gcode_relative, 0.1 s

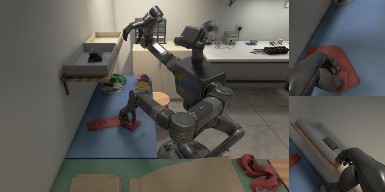R 346 -301 1221, 39 1 -92, 92 1 39, 62, tips 15 8 124, 21 85 125, 4 85 125, -12 86 121, -27 88 110. L 468 -16 830, -11 16 -98, -56 81 19, 21, tips 15 -29 125, 21 -65 125, 4 -65 125, -12 -65 121, -28 -67 109. Base. Camera 702 760 1538, -32 -77 -55, -92 39 0

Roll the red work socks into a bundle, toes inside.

T1 G91 G1 X0.0 Y0.0 Z0.0 A0.0 B0.0 C0.0 S62.4
T2 G91 G1 X1.0 Y-1.6 Z0.5 A-2.5 B-1.5 C-0.1 S25.2
T2 M100 (thumb) -0.1 1.7 0.1
T2 M100 (index) 0.0 -0.9 0.0
T2 M100 (middle) 0.0 -1.7 0.0
T2 M100 (ring) 0.0 -1.0 0.0
T2 M100 (little) 0.0 -1.2 0.0
